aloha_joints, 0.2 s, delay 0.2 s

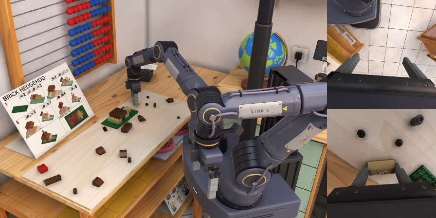R joints 75 56 5 43 -11 63 -70, 229 -780 25, 0 0 -100, -2 100 0, 63. L joints -14 -22 -5 121 -22 85 13, 241 269 338, 0 0 -100, 0 100 0, 110. Torso joints 535. Base. Camera 564 1016 1021, -23 -83 -50, -97 26 1
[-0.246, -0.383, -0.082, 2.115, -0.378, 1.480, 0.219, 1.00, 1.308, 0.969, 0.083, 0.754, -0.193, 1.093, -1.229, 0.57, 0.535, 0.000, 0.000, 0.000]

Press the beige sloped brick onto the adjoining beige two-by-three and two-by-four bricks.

[-0.246, -0.384, -0.083, 2.115, -0.378, 1.479, 0.218, 1.00, 1.294, 0.846, 0.092, 0.842, -0.200, 1.125, -1.266, 0.48, 0.535, 0.000, 0.000, 0.000]
